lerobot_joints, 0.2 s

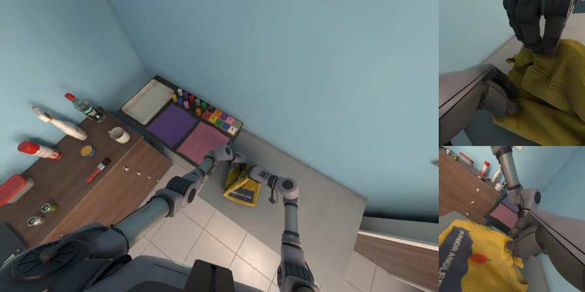R joints -5 10 79 -112 67 90, 386 -109 174, 7 30 -95, 36 88 31, 0, tips 16 47 121, 22 61 126, 5 59 126, -11 53 122, -29 53 110. L joints 26 -11 26 -145 49 115, 443 -58 75, -33 -12 -94, -58 81 10, 19, tips 15 -30 124, 22 -64 125, 5 -64 125, -11 -40 66, -27 -38 59. Torso joints 683. Base. Camera 214 14 991, 35 9 -93, 25 -97 0
{"right_j1.pos": -4.6, "right_j2.pos": 10.1, "right_j3.pos": 79.1, "right_j4.pos": -111.6, "right_j5.pos": 66.9, "right_j6.pos": 90.2, "right_grip.pos": 0, "right_thumb_x.pos": 16.3, "right_thumb_y.pos": 46.7, "right_thumb_z.pos": 120.8, "right_index_x.pos": 21.7, "right_index_y.pos": 61.1, "right_index_z.pos": 126.2, "right_middle_x.pos": 5.0, "right_middle_y.pos": 58.7, "right_middle_z.pos": 126.0, "right_ring_x.pos": -11.2, "right_ring_y.pos": 52.5, "right_ring_z.pos": 122.1, "right_little_x.pos": -29.2, "right_little_y.pos": 52.7, "right_little_z.pos": 109.7, "left_j1.pos": 26.2, "left_j2.pos": -10.6, "left_j3.pos": 25.8, "left_j4.pos": -145.4, "left_j5.pos": 49.2, "left_j6.pos": 115.1, "left_grip.pos": 20, "left_thumb_x.pos": 15.3, "left_thumb_y.pos": -30.1, "left_thumb_z.pos": 124.3, "left_index_x.pos": 21.9, "left_index_y.pos": -63.8, "left_index_z.pos": 125.3, "left_middle_x.pos": 5.0, "left_middle_y.pos": -64.2, "left_middle_z.pos": 125.2, "left_ring_x.pos": -11.3, "left_ring_y.pos": -40.0, "left_ring_z.pos": 65.9, "left_little_x.pos": -27.1, "left_little_y.pos": -37.7, "left_little_z.pos": 59.5, "t1.pos": 683.4, "forward.pos": 0.0, "left.pos": 0.0, "turn_left.pos": 0.0}

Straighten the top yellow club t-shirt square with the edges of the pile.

{"right_j1.pos": -4.6, "right_j2.pos": 10.1, "right_j3.pos": 79.1, "right_j4.pos": -111.5, "right_j5.pos": 66.9, "right_j6.pos": 90.2, "right_grip.pos": 0, "right_thumb_x.pos": 20.5, "right_thumb_y.pos": 74.0, "right_thumb_z.pos": 104.6, "right_index_x.pos": 19.7, "right_index_y.pos": 36.0, "right_index_z.pos": 115.1, "right_middle_x.pos": 5.0, "right_middle_y.pos": 45.5, "right_middle_z.pos": 119.6, "right_ring_x.pos": -11.4, "right_ring_y.pos": 51.8, "right_ring_z.pos": 122.0, "right_little_x.pos": -29.6, "right_little_y.pos": 53.5, "right_little_z.pos": 109.7, "left_j1.pos": 26.6, "left_j2.pos": -10.7, "left_j3.pos": 25.6, "left_j4.pos": -145.4, "left_j5.pos": 49.2, "left_j6.pos": 115.3, "left_grip.pos": 25, "left_thumb_x.pos": 15.4, "left_thumb_y.pos": -28.0, "left_thumb_z.pos": 124.2, "left_index_x.pos": 21.8, "left_index_y.pos": -65.1, "left_index_z.pos": 125.3, "left_middle_x.pos": 5.0, "left_middle_y.pos": -68.3, "left_middle_z.pos": 124.9, "left_ring_x.pos": -11.7, "left_ring_y.pos": -40.3, "left_ring_z.pos": 65.6, "left_little_x.pos": -26.6, "left_little_y.pos": -37.4, "left_little_z.pos": 59.1, "t1.pos": 683.4, "forward.pos": 0.1, "left.pos": 0.1, "turn_left.pos": 0.0}
